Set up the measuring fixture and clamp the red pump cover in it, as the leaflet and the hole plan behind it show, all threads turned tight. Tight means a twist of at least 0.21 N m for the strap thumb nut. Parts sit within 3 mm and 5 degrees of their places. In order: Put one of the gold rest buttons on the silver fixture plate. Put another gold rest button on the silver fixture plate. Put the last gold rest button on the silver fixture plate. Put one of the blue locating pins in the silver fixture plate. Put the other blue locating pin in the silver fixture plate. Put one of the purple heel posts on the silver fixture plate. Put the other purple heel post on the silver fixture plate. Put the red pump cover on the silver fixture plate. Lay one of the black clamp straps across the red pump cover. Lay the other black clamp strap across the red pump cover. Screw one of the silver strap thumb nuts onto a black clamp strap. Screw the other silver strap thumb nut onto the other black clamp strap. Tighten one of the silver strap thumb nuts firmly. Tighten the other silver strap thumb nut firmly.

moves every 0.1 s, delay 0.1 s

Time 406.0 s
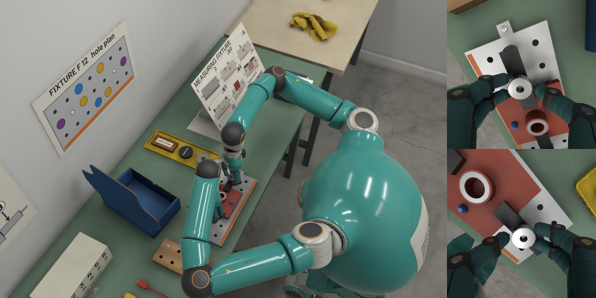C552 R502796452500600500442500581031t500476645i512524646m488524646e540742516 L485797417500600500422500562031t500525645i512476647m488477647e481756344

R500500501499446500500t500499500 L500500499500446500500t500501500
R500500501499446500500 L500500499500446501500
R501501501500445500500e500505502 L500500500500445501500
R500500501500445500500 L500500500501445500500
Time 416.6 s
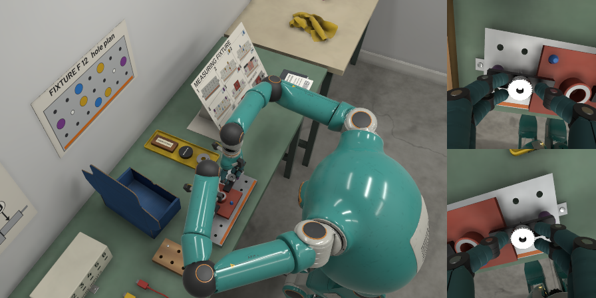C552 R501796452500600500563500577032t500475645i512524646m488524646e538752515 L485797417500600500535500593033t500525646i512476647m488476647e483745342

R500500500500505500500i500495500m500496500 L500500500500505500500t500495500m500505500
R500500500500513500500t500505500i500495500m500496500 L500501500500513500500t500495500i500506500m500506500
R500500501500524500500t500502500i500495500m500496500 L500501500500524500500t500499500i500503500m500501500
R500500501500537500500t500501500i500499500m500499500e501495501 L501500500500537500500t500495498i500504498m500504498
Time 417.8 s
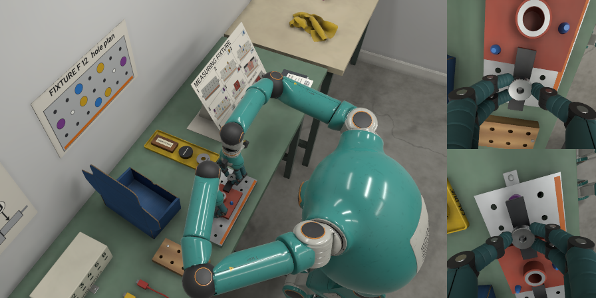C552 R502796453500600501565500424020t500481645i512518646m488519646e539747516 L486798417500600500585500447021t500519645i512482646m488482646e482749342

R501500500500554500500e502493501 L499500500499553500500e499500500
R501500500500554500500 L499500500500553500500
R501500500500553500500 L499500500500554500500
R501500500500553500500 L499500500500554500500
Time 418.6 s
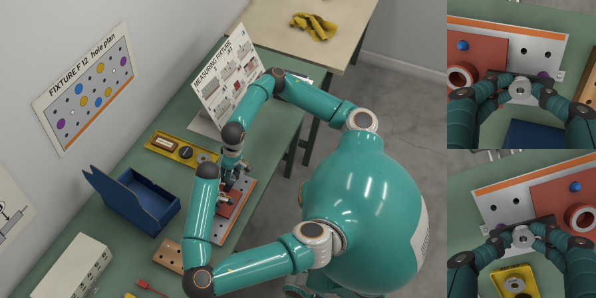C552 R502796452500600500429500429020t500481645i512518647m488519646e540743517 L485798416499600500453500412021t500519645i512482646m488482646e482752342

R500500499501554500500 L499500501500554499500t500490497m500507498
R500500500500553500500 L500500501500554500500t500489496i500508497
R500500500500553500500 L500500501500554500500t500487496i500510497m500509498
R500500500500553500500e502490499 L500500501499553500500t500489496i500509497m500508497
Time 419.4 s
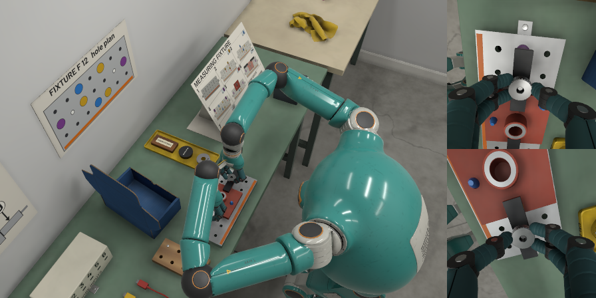C552 R502796452500600500431500573020t500481645i512518647m488519646e541736515 L485798417500600500414500550021t500519645i512482647m488481646e481755344

R500500500500553500500 L501500501499553500500m500507498
R500500501500553500500e503489498 L501500501499554500500
R500501501500550500500 L501500500500550499500
R500500501500531500500 L501500500500531499500t500491497e500500500
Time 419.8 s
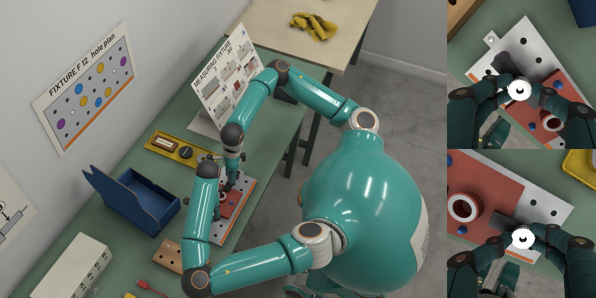C552 R502797452500600500504500600020t500481645i512518647m488519646e542732514 L485798417500600500475500597021t500519645i512481647m488481646e480757345

R501500500500511500500 L500500500500512500500t500490496i500508497m500508497
hold
hold
Rt500510497i500493498m500493498 L500500500500499500500t500492497i500506498m500506498
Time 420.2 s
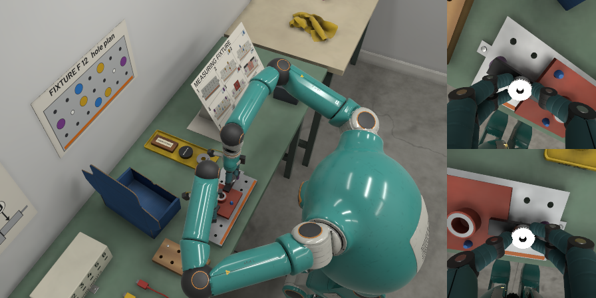C552 R502796452500600500522500597020t500481645i512518647m488519646e542731514 L485798417500600500494500600021t500519645i512482646m488481646e480758345

R501500500500498500500t500503499i500497499m500497499 L500500500500498500500t500497499i500502499m500502499
R501500500500493499500t500499500i500501500m500501500 L500500500500493500500t500501500i500499500m500499500
R501501500500485499500t500498500i500502500m500502500 L500500500500486500500t500502500i500498500m500498500
R501501500500469500500t500497500i500503500m500504500 L500500500500470500500t500503500i500497500m500497500
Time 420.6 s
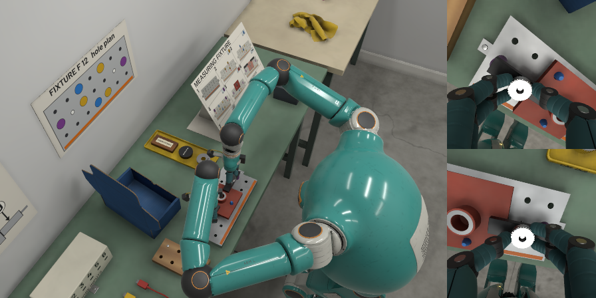C552 R502796452501600500515500599023t500479646i512519647m488519647e542731514 L485798417500600500487500599024t500521645i512481647m488480646e480758344

R501500500499454500500t500496500i500504500m500505500 L500500500500454500500t500504500i500496500m500496500
R501500500499448500500m500503500e499508503 L500500500500447501500i500496500
R500499500500446500500 L499500500500446501500
R500499501500446500500i500502500m500501500 L499499499500445500500e501494498
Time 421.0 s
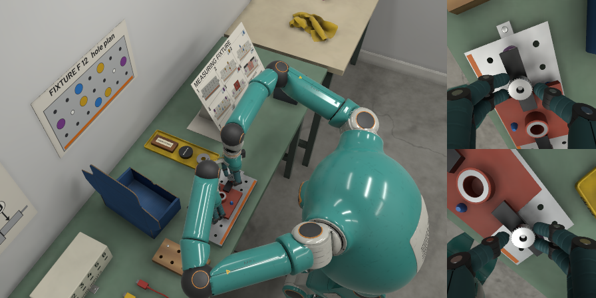C552 R502797452500600500450500587031t500475646i512523647m488524647e542734515 L485798417500600500428500569031t500525645i512476647m488476646e481757344

R500500500499446500500 L500500499501445500500
R500500501499445500500 L500500500501445501500
R500500501500445500500e499507502 L500500499500445500500
R500500500500446500500 L500500499500446500500e501494498
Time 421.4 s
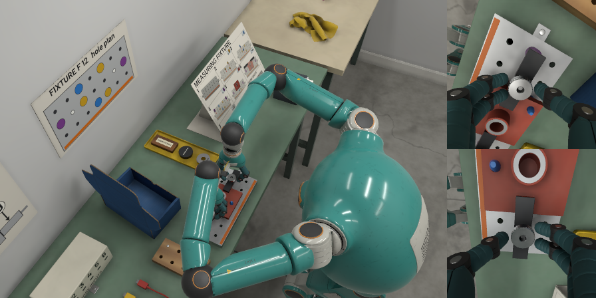C552 R502796452500600500401500513033t500475646i512525647m488524647e541739516 L485798417500600500401500484033t500525645i512475647m488476647e481754343

R500500500500446500500 L500500499500446500500
R500500501500446500500 L501499500500445500500
R500501501500446500500 L501500500500445500500
R500500500500445500500e499505500 L500500500501445501500
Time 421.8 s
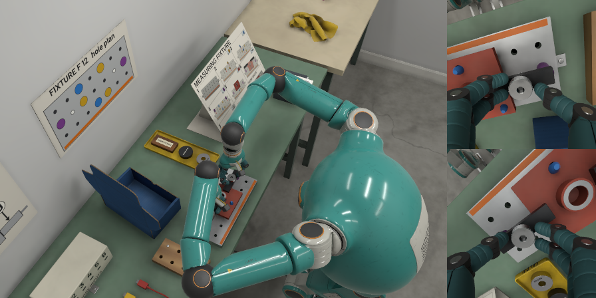C552 R502797452500600500422500437033t500475646i512525647m488524647e540743517 L485798417500600500445500417033t500525645i512475647m488476647e481752343

R499500500500445500500 L500500500501445501500
R499500500500446500500 L501500500500446500500
R500501501500446499500 L501501500500446500500
R499499501500446500500e499504500 L501500500501445500500e502493499
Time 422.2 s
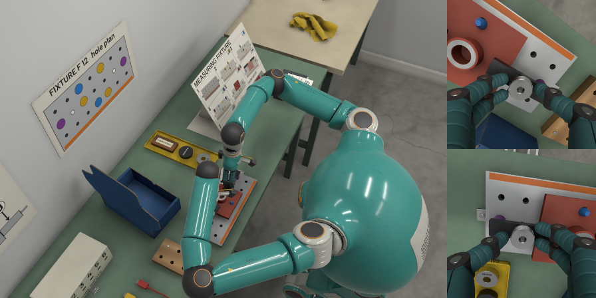C552 R502797453500600500493500400033t500475646i512525647m488524647e540746516 L485798417500600500523500403033t500525645i512475647m488476647e482751343

R499500500500446500500 L501500500501445500500
R499500499500446500500 L500500500500445500500
R499500500500445500500e500504501 L500500501500445500500
R499500500500445500500 L500500501500445500500
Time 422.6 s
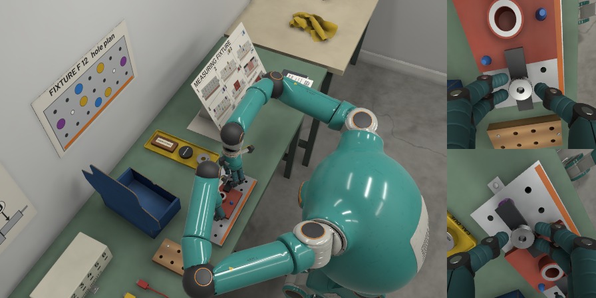C552 R502797452500600500560500420033t500475646i512525647m488524647e539748516 L485798417500600500582500442033t500525645i512475647m488476647e482749342

R500500499500446500500 L500500501500446501500
R500500499500446500500 L500500500500446501500
R500500499500445500500e499503499 L500500500501445500500e501493499
R500500499500445500500 L500500500501445500500
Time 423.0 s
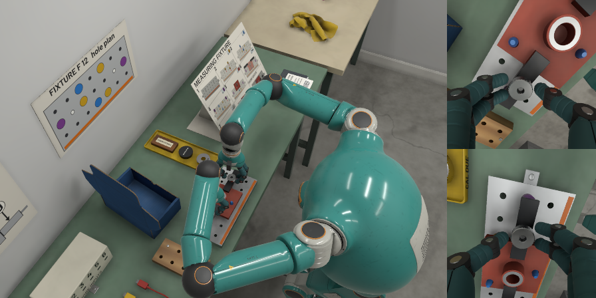C552 R501797452500600500599500489033t500475646i512525647m488524647e539750516 L485798417500600500598500520033t500525645i512475647m488476647e482748343

R500500499500446500500 L500499501500445500500
R500500500500446500500 L500500501500445500500
R500500500500450500500e500501500 L499500501500449501500
R500500500500468500500 L499500500500468501500
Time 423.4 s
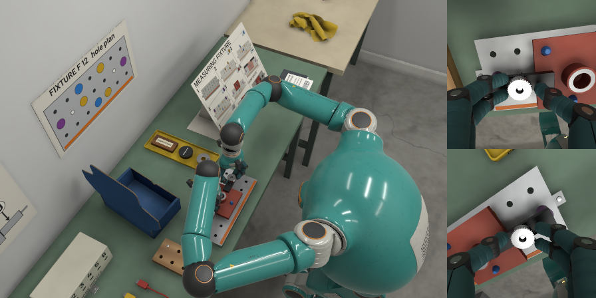C552 R501797452500600500577500564033t500475646i512525647m488524647e538752516 L485798417500600500552500585033t500525645i512475647m488476647e482746342

hold
hold
R500500500
Rt500505500i500495500m500496500 Lt500496500i500504500m500504500
R500500500500502500500i500494500m500495500 L501500500500502500500t500495500i500505500m500505500
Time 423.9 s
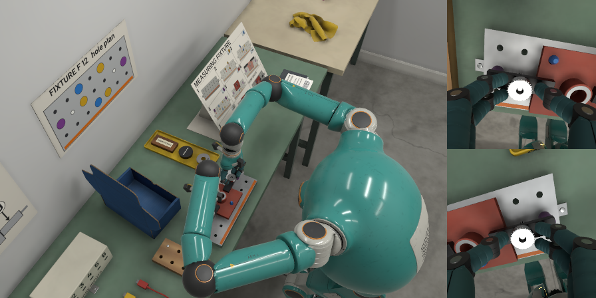C552 R501797452500600500563500577031t500476646i512524647m488524647e538752516 L485798417500600500536500593031t500524645i512476647m488476647e483745343

R500500500500505500500t500505500i500494500m500495500 L501500500500505500500t500495500i500505500m500505500
R500500500500513500500t500505500i500494500m500495500 L500500500500513500500t500495500i500505500m500505500
R500500500500523500500t500500499i500494500m500495500 L500500500500523500500t500499500i500505500m500501500
R500500501500537500500t500504499i500497499m500497499 L500500500500537499500t500497499i500502499m500502499
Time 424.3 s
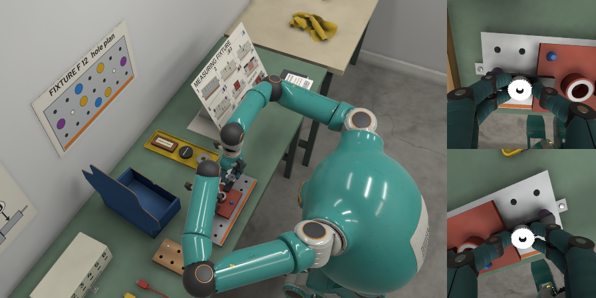C552 R501796452500600500574500568023t500479646i512519647m488520647e538752516 L485798417499600500549500587023t500520646i512480647m488480647e482746342

R500500501500548500500t500509497i500494498m500494498 L500500500500548499500t500492497i500505498m500506498e500500499
R500500500500552500500t500514495i500492496m500491496 L500500500500553500500t500487495i500509496m500509497
R500500500500553500500t500514494i500491496e502493502 L500500499500554500500t500487495m500510497
R500500501500553500500t500515495i500490496m500490497 L500500499499553500500t500487495i500509497
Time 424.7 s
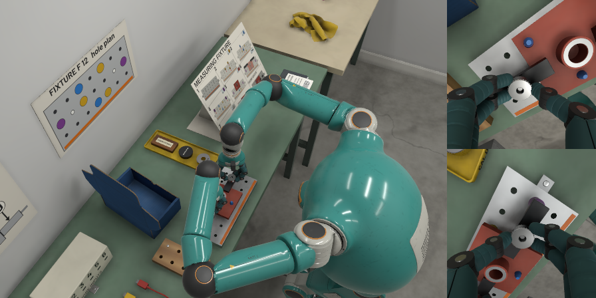C552 R501797452500600500600500494021t500480645i512518647m488519646e539750516 L486798417500600500597500525021t500519645i512482646m488481646e482747342

R501500501500553500500t500514495 L500500499500553500500
R501500500500553500500 L500500500500554500500
R501500500500553500500e501493500 L500500500500554500500
R501500500500554500500 L499500500499554500500
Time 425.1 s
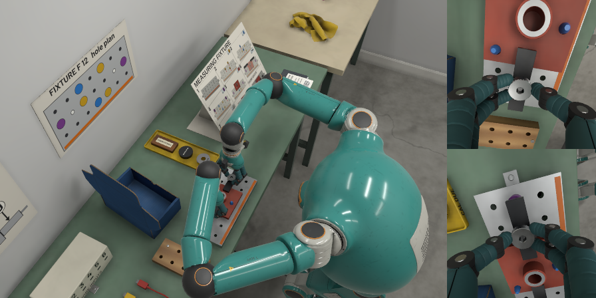C552 R502797452500600500565500424020t500481645i512518646m488519647e539748516 L486798417500600500585500448021t500519645i512482646m488481646e482749342

R501500500500554500500 L499500499499553500500e500500499
R501500500500553500500 L499500500500553500500
R501500500500553500500 L499500500500554499500
R501500500500553500500e501494500 L499500500500554499500
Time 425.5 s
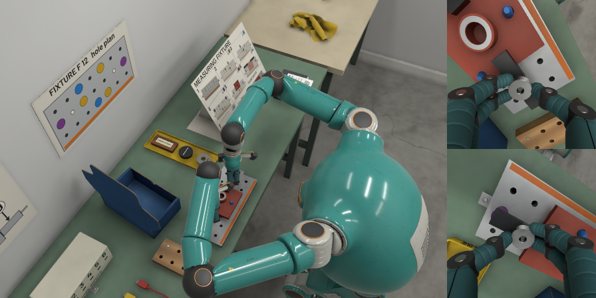C552 R502797452500600500491500400020t500481645i512518646m488519647e540746517 L485798416500600500521500402021t500519645i512482646m488482646e482750342

R501500500500553500500 L499500500500554500500
R500500500500554500500e501492499 L499500501499554500500
R500500500500554500500 L499500501499554500500
R500500500500553500500 L499500501500553500500
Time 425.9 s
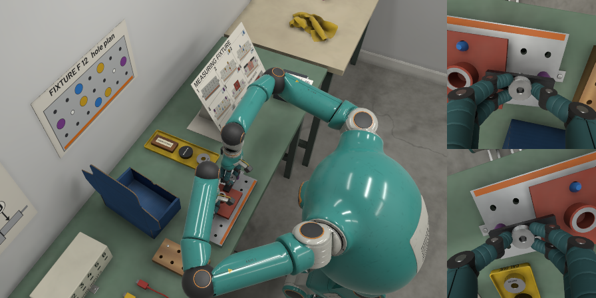C552 R502797452500600500422500437020t500481645i512518646m488519647e540743516 L485798416500600500444500417021t500519645i512482646m488482646e481753343

R500500499500553500500e501492499 L500500501500553500500e500501501
R500500499500553500500 L500500501499554500500
R500500500500553500500 L500500501499554500500
R500500500500554500500e502490499 L500500501500554499500
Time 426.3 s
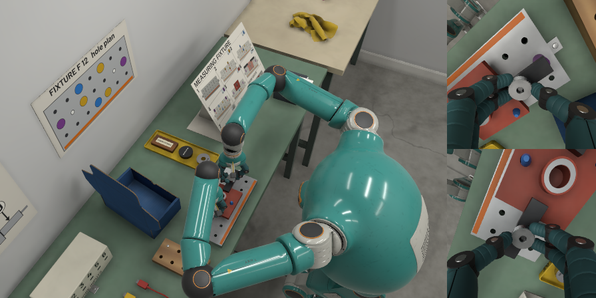C552 R502797452500600500400500501020t500481645i512518646m488519647e540740516 L485798417500600500404499473021t500519645i512482646m488482646e481753343

R500500500500554500500 L500500501500554499500
R500500500500553500500 L500500501500553500500
R500500500500553500500 L500500501500553500500e500500502
R500500500500553500500 L501500501499554500500
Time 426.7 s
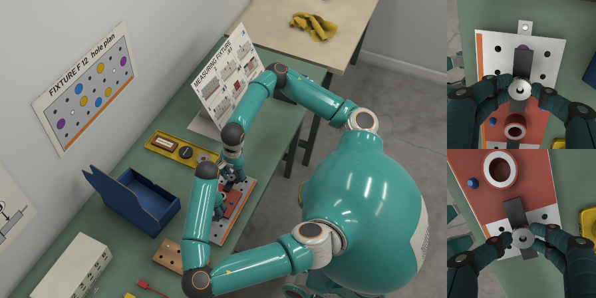C552 R502797452500600500439500579020t500481645i512518647m488519647e541736515 L485798417500600500419500558021t500519645i512482646m488481646e481756344

R500500500500553500500 L501500501500554500500
R500500501500554500500e502491498 L501500501500554500500
R500500500501550500500 L501500500500550500500
R500500500500531500500 L501500500500531500500
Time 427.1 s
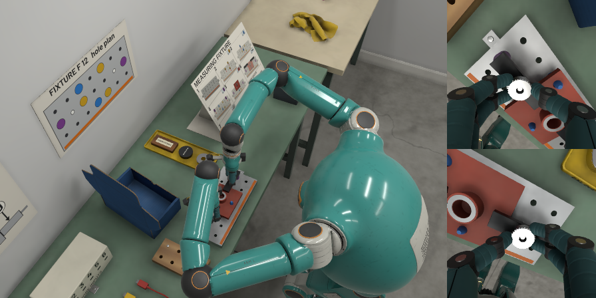C552 R502797452500600500504500600020t500481645i512518646m488519647e542733515 L485798417500600500476500597021t500519645i512481646m488481646e481757344

R501500500500511500500 L500500500500511500500
hold
hold
Rt500510497i500492498m500492498 Lt500490497i500507498m500507498
R501500500500498500500t500503499i500497499m500497499 L500500500500498500500t500497499i500502499m500502499
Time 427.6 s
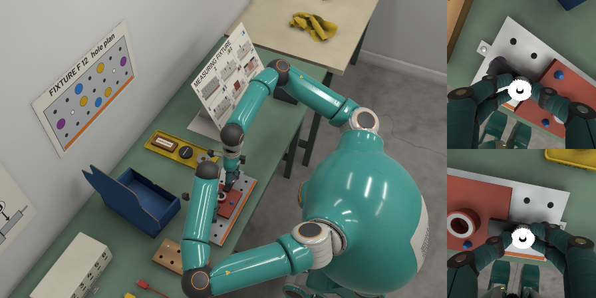C552 R502797452500600500522500597021t500481645i512518647m488519647e542732514 L485798417500600500494500600021t500519645i512481646m488481646e481758344

R501500500500493499500t500499500i500501500m500501500 L500500500500493500500t500501500i500499500m500499500
R501501500500486499500t500498500i500502500m500502500 L500500500500486500500t500502500i500498500m500498500
R501501500500469500500t500497500i500503500m500504500e500502501 L500500500500470500500t500503500i500497500m500497500
R501500500499454500500t500496500i500504500m500505500 L500500500500454500500t500503500i500496500m500497500
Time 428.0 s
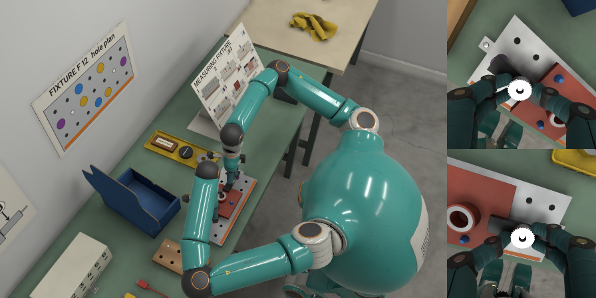C552 R502797452501600500506500600025t500478646i512520647m488520647e542733514 L485798417500600500477500597025t500521645i512480646m488479647e481758344

R500499500499447500500t500496500i500504500 L500499499500447500500t500503500e501493498
R500499500500446500500t500498500 L499499499500446501500m500498500
R501500500500446500500 L499500500500446501500
R500500500499446500500 L500501500500445500500t500501500
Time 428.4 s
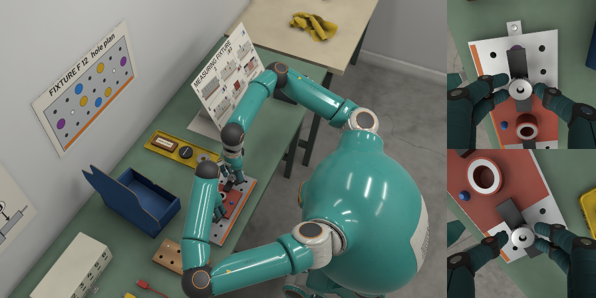C552 R502797452500600500426500568033t500475646i512524647m488525647e541737515 L485798417500600500410500544031t500525645i512476646m488476647e481756344

R500500501500445500500e499507502 L500500500501445500500
R500500501500445500500 L500500499501445501500
R500500500500446500500 L500500499500445500500e501494499
R500501501500446500500 L500500499500446500500
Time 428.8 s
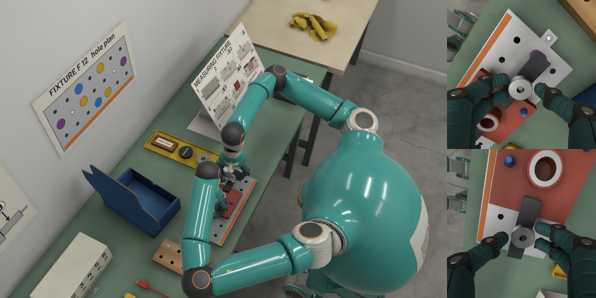C552 R502797452500600500400500503033t500475646i512525647m488525647e541740516 L485798417499600500404500473032t500525645i512476646m488476647e481755343

R500500501500445500500e500505502 L500500500500446500500
R500500501500446499500 L501500500500445500500
R500500500500446500500 L501500499501445500500
R499500500499445500500 L501500499501446501500
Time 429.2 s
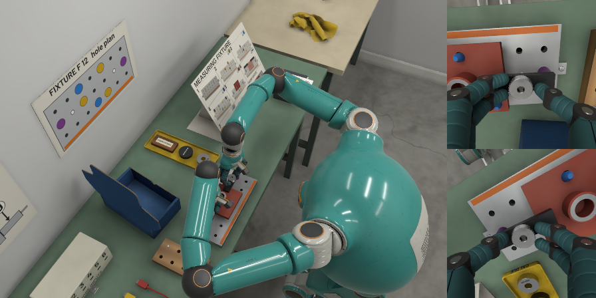C552 R502797452500600500437500422033t500475646i512525647m488525647e540744516 L485798417500600500463500407032t500525645i512476646m488476647e482752342

R499500500500445500500e499505500 L501500500500446500500
R499500500500446500500 L501500501500445500500
R499500501500446500500 L500500500500445500500e501494499
R499500501500446500500 L500500500500445501500
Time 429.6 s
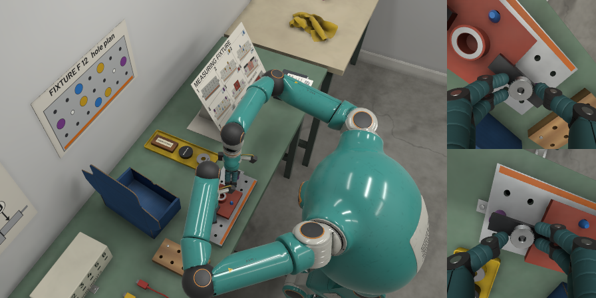C552 R502797453500600500514500401033t500475646i512525647m488525647e539747517 L485798417500600500542500409032t500525645i512476646m488476647e482750342

R500500500500446500500 L500500500500445501500
R500500499500446500500e499503499 L501500501501446500500
R499500499500445500500 L500500501501446500500
R499500499500445500500 L500500501500445500500
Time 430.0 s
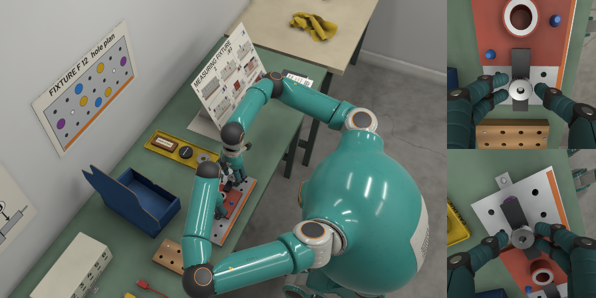C552 R502797452500600500575500434033t500475646i512525647m488525647e539748516 L485798417500600500591500459032t500525645i512476646m488476647e482749342

R500501500500446500500 L500500501500445500500e501493499
R500500500500446500500 L500500501500445501500
R500499499500445500500 L500499500500445501500
R500500499500445500500e499501499 L500500500501446500500
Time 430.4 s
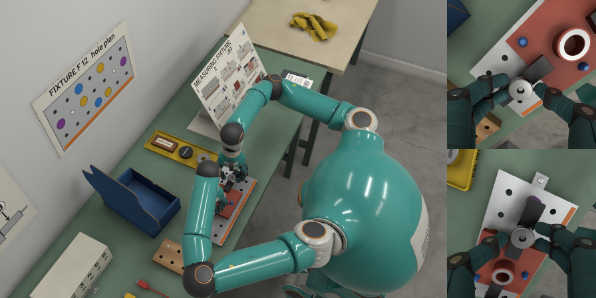C552 R502797452500600500600500510033t500475646i512525647m488525647e539750516 L485798417500600499592500540032t500525645i512476646m488476647e482747342

R500500499500446500500 L499500500501446500500
R500500500500450500500 L500500500500449500500
R500500500500468500500 L500500501500468500500
L500500501500488500500
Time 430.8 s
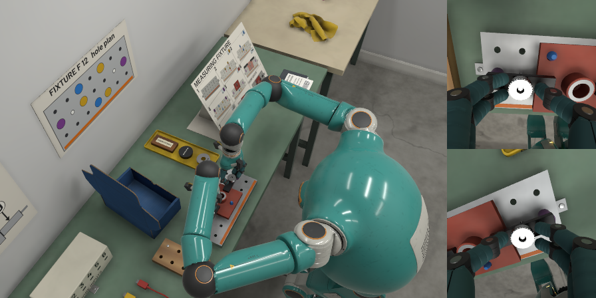C552 R502797452500600500566500575033t500475646i512525647m488525647e538752516 L485798417500600500540500592032t500525645i512476646m488476647e483746342

R500500500500498500500
hold
hold
R500500500500502500500t500505500i500495500m500495500 L500500500500502500500t500496500i500504500m500504500
R500500500500505500500t500506500i500494500 L500500500500505500500t500495500m500505500
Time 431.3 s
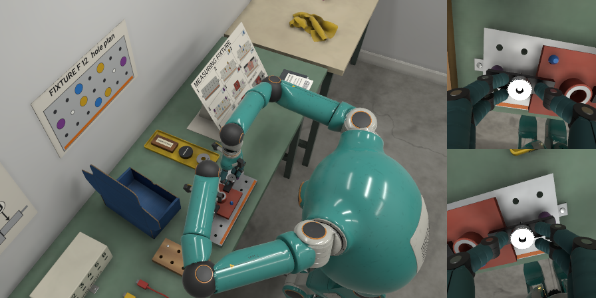C552 R502797452500600500563500578033t500475646i512525647m488525647e538752516 L485798417500600500536500593032t500525645i512476646m488476647e482746342

R500500500500514500500t500506500i500494500m500494500 L500500499500514500500t500495500i500504500m500505500
R500500500500524500500t500503500i500494500m500494500 L500500499500524500500t500495500i500504500m500505500e500498499
R500500500500537500500t500500499i500497500m500497500 L500500500500537500500t500499500i500505500m500499500
R500500501500547500500t500506497i500496498m500496498e501494501 L501500500500548500500i500501500m500501500
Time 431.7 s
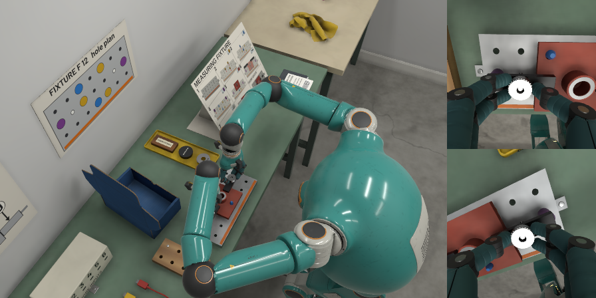C552 R502797452500600500577500564023t500479646i512519647m488520647e538752516 L485798417500600500554500584024t500521646i512480647m488480647e483746342

R500500501500552500500t500512496i500493497m500493497 L501501500500552500500t500494498i500503499m500505498
R500500501500553500500t500516495i500490496m500490496 L500501499499553500500t500489496i500507497m500509497
R500500501500554500500t500514495 L500500499499554500500t500490497
R500500501501554500500e501493500 L500500500500554500500e500501499
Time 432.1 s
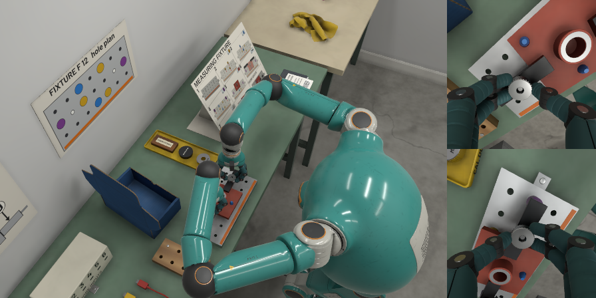C552 R501797452500600500600500494021t500480645i512518647m488519647e539750516 L485798417500600500597500525022t500520645i512481646m488481646e482748342

R501499500501553500500 L500500499500554500500m500507498
R501500500500553500500 L500500499500554500500
R501500501500553500500 L499500500499553499500
R501500500500553500500e502492501 L499500500499553500500
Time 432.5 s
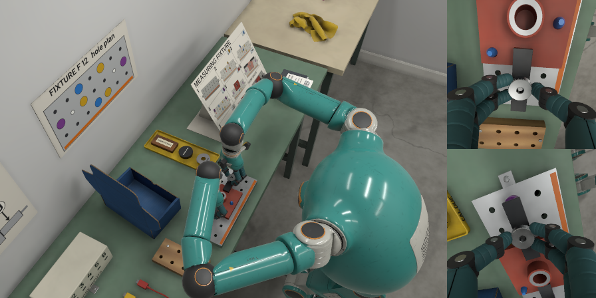C552 R502797452500600500565500424021t500481645i512518647m488519646e539748516 L486798417500600500585500447021t500520646i512481646m488481646e482749342

R501500500500554500500 L499500500500554500500
R501499500500554500500 L499500500500554500500t500489496i500507498m500508498
R501500500500553500500 L499500500500553500500t500490496i500506498m500507498
R501500500500553500500 L499500500500553500500t500489496i500507498m500508498e500501500
